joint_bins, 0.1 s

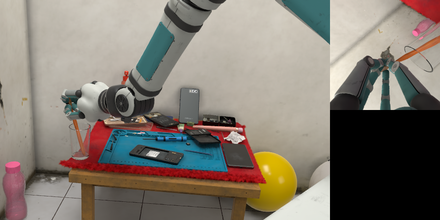R joints -3 48 99 -1 -41 -88, 844 45 152, 96 6 -27, -6 100 2, 19, tips 0 -11 146, 8 -1 149, 9 16 147, -12 20 147, -9 -3 151. Torso joints 157. Camera -4 525 460, 68 -66 -31, -68 -73 6

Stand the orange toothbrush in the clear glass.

128 128 128 128 128 128 5 128 127 129 129 128 129 128 128 128 128 128 128 127 127 129 128
